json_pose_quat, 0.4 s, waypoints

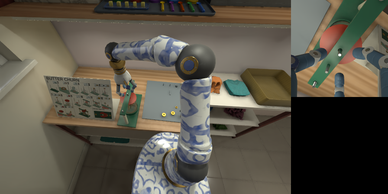R 418 300 224, -1 -7 -100, -1 100 -7, 51, tips 0 -32 146, 29 17 146, -30 17 147. Base. Camera 13 156 737, 58 4 -81, 7 -100 0
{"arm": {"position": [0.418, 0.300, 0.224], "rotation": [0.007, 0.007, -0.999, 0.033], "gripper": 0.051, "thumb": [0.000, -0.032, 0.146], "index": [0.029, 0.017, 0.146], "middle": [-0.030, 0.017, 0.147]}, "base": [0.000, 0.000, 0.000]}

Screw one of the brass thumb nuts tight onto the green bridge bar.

{"arm": {"position": [0.408, 0.235, 0.228], "rotation": [0.001, 0.262, -0.965, 0.025], "gripper": 0.032, "thumb": [0.000, -0.023, 0.144], "index": [0.018, 0.010, 0.143], "middle": [-0.019, 0.011, 0.144]}}
